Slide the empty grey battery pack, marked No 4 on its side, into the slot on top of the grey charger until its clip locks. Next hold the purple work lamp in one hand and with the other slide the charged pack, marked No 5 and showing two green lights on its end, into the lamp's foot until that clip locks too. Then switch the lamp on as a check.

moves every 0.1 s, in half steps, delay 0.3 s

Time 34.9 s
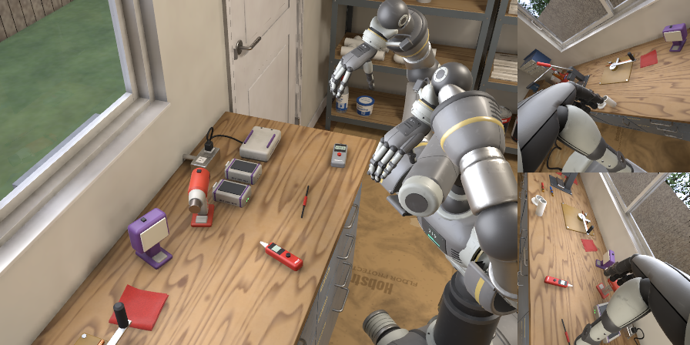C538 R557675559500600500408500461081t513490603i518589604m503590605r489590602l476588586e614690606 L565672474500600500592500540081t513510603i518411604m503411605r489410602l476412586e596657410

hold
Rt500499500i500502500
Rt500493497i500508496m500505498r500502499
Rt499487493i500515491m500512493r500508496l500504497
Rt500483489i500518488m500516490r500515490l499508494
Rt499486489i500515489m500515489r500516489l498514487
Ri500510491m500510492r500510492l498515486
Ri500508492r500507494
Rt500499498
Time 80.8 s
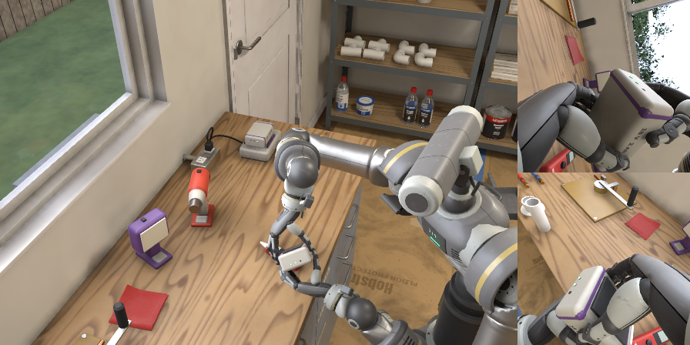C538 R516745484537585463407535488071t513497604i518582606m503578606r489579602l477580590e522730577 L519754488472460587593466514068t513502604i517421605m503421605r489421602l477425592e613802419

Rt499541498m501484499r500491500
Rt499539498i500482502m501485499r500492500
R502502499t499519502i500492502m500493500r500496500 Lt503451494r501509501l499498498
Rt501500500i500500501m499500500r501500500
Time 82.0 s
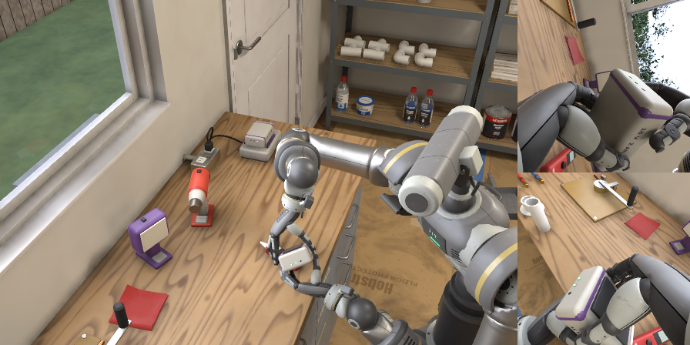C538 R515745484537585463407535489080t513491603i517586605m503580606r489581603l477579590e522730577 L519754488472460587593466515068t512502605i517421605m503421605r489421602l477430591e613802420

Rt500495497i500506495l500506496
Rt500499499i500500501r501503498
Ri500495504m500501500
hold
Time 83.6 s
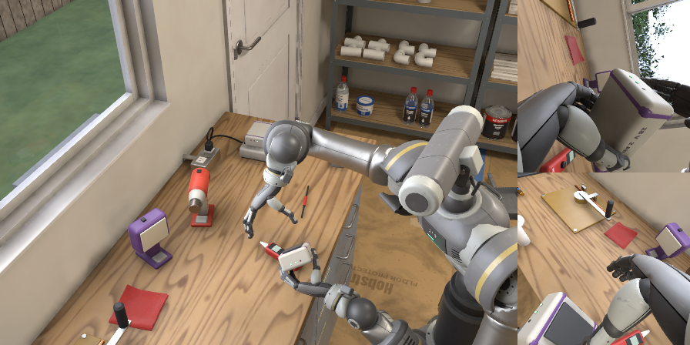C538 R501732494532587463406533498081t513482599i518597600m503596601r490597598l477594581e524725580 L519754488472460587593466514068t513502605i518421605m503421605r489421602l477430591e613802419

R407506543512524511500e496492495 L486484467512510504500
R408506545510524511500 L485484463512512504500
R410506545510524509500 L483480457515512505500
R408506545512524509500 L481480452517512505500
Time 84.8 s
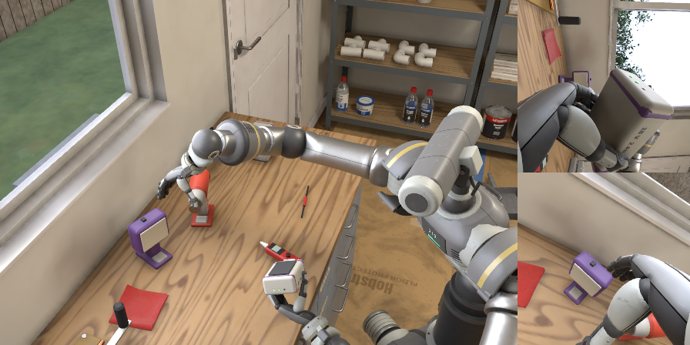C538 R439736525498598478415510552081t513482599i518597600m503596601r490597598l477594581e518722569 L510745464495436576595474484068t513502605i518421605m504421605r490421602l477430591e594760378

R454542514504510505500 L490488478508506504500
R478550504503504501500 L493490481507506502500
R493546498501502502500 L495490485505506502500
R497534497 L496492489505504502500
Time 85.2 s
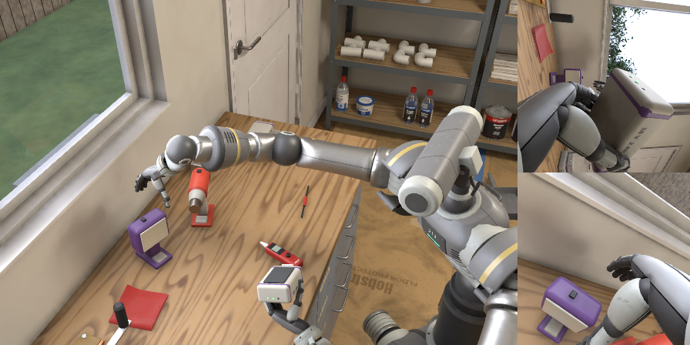C538 R422740533490598486424501565081t513482599i518597600m503596601r490597598l477594581e513720558 L508742457503430571594478475068t513502605i518421605m504421605r490421602l477430591e591753377

R499518498 L498494494t502453495i499530497m500520497
L499496498
hold
R500500500
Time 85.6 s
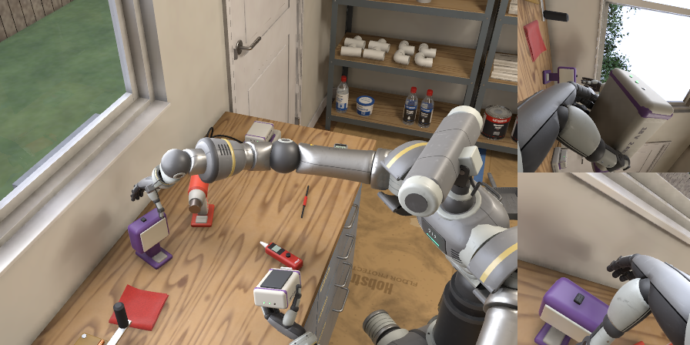C538 R418750533488598487425500566081t513482599i518597600m503596601r490597598l477594581e513724556 L507740453507427568594481470068t513502605i518421605m504421605r490421602l477430591e590752377

hold
R500504500t500501501i500499501m500499501r500499501l500494505
R501516497t500504503i500495503m500495503r500496503l500491506
R499532496t500508504i500492504m500492503r500492504l500490506
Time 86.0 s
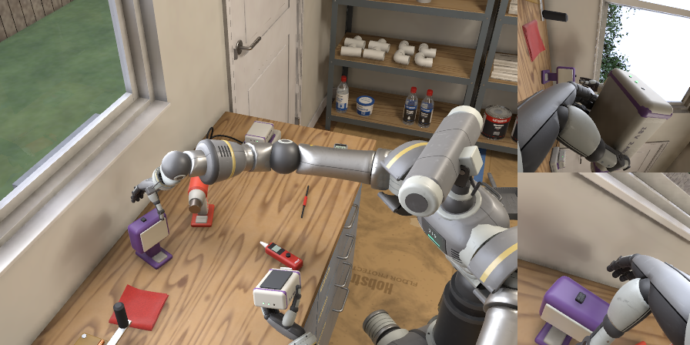C538 R418750533488598487425500566081t513482599i518597600m503596601r490597598l477594581e513725556 L507740453507427568594481470068t513502605i517421605m503421605r489421602l477430591e590752377

R497544497t500510504i500490504m500490502r500490503l500492505
R494546496t500511503i500490503m500489501r500489502l500494503
R494540496t500509502i500492502m500493501r500489500l500498501e498510494
R496530495i500493501m500494501r500495500l500498501
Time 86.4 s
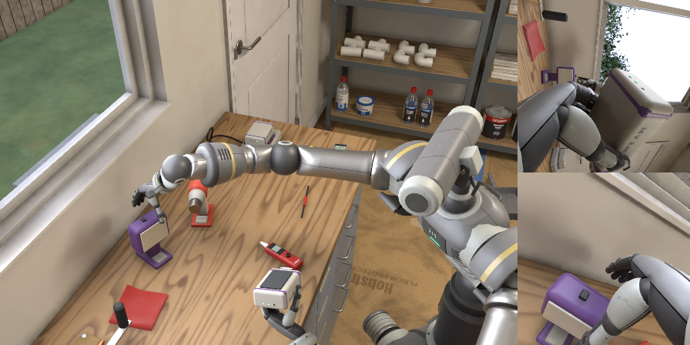C538 R418754533488598487425500566081t513486602i518592602m503592604r490593601l477586587e513727556 L507740453507427568594481470068t513502605i517421605m503421605r489421602l477430591e590752377

R499514498i500495500m500494500r500496500
R500504500t500504500i500496500r500497500
Lt501453496r501509501
R500500500t500501500i499500500
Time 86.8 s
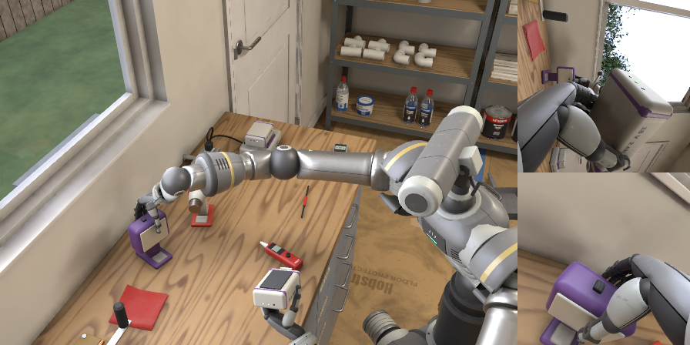C538 R417763532488598487425500566071t513498605i518581606m503581605r490580602l477580590e513729555 L507740453507427568594481470068t513502605i517421605m503421605r489421602l477430591e590752377

Rt500507500i500495500m500497500r499496500l500496501
Rt500501500i500497500l500497501 Lr501507500
Rt500503500i500495500m500494501r500494500l500495501
Rt500505500i500494500m500492501r500492500l500494500
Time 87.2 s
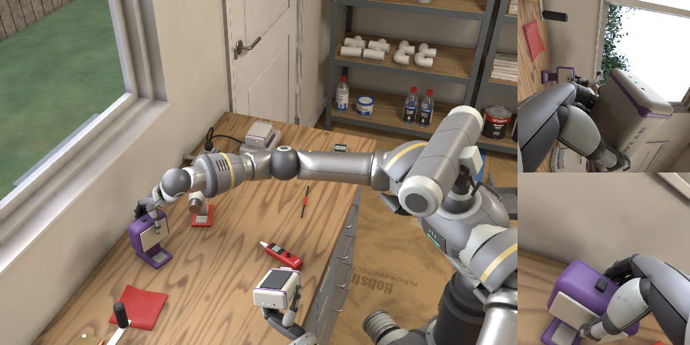C538 R417763532488598487425500566063t513501605i518577605m504577605r490577602l477579590e513730555 L507740453507427568594481470069t513503605i517421605m503421605r489421602l477430591e590752377

Rt500509500i500491500m500490500r500495500l500494500
Rt500509500i500496500m500495500r500495500l500495500
Rt500498500i500499500m500499500r500495500l500495500
Rt500517498i500491499m500494499r500494500l500495500
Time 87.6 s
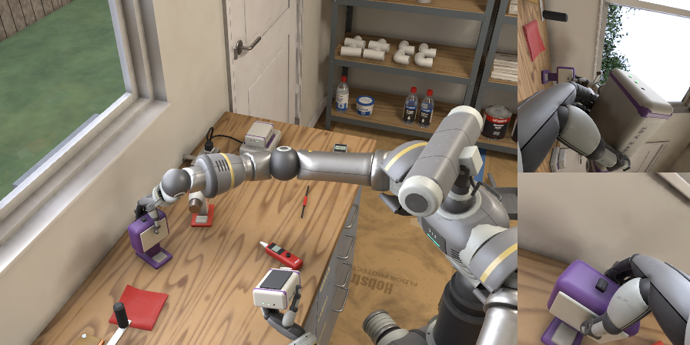C538 R417763532488598487425500566053t513506605i518571605m504570606r489570602l477572592e512730555 L507740453507427568594481470069t513503605i517421605m503421605r490421602l477430591e590752377

Rt502535491i499481497m500489497r500496500
Rt504546483i499477494m500487496r501495499l500497500 Lt500453496i500531497
Rt503545483r501494499l500497500
Rt503546481i500473492m501483495l500497500
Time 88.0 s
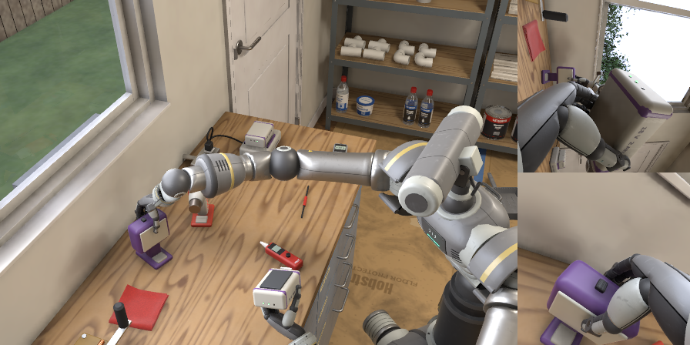C538 R417763532488598487425500566046t513508605i518567605m503567606r489566602l477566592e512730555 L507740453507427568594481470069t513503605i517421605m503421605r490421602l477430591e590752377

Rt501544483i500473493m501484496l500497500
Rt499538487i500477494m501486496r500495499l501497500
Rt498532491i500481496m500488497r500496499
R501496502t496523495i501486498m500491498r500498500l501498500
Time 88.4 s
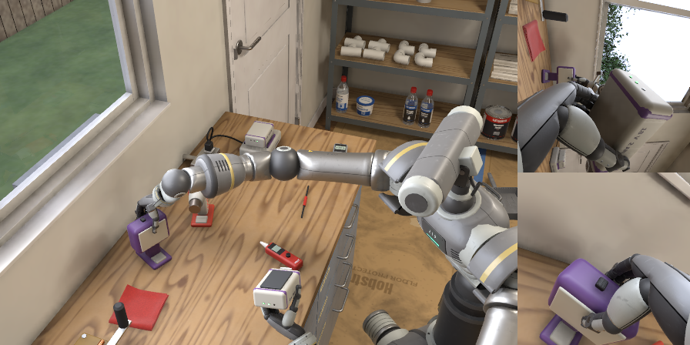C538 R417763532488598487425500566043t515511605i517567605m503566605r489565602l477564592e513730555 L507740453507427568594481470069t512503605i517421605m503421605r490421602l477430591e590752377

R500480500t495517498i501491499m500493499r501499500l501499500 L499498498
R500458500t496514498i501492499m501494499 L498496494502502499500
R501430497t497517498l500499500 L499494492503502501500
R508410499500498500500t500525496i500490499m501493499l500499500 L499494492503502501500t502454496m501520498r500508500
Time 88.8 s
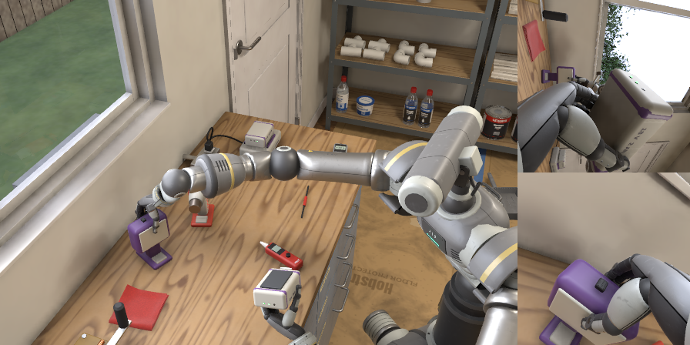C538 R417763532488598487425500566044t515509605i517566605m503565605r489565602l477563592e513730555 L506740453507427568594481470069t512503605i517421605m503421605r490421602l477430591e590752377

R521402499500492500500t502537491i499484497m500490498r500497500 L497494492504502501500
R534404499500484500500t504548483i499477494m500486496r500495499l500497500 L497494491505502502500
R551410499501476502500e519472555 L496494489505504502500
R564416496499468503500t503545483i500476493m501484495e526476567 L497492486
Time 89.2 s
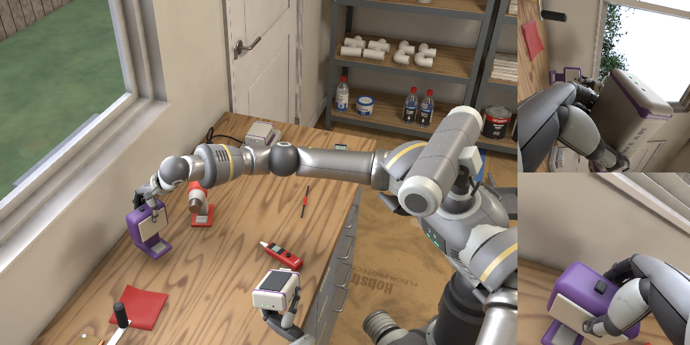C538 R417751532488598487425500566045t512507605i518565605m504565606r490565602l477565591e512724554 L506739451508426566593482469069t512503605i517421605m503421605r490421602l477430591e589751377

R571420496499466503500t502541486i500478494m501485496 L497492486503502503500
R572422494499464503500t501535490i500481496m500487497r500496500 L495492487505504502500
R572428487501464502500t500528494i500485497m500490497r500497500l500498500 L492494484507504502500
R572434483501464502500t500521496i500489498m500492498r500498500 L494492483507504502500
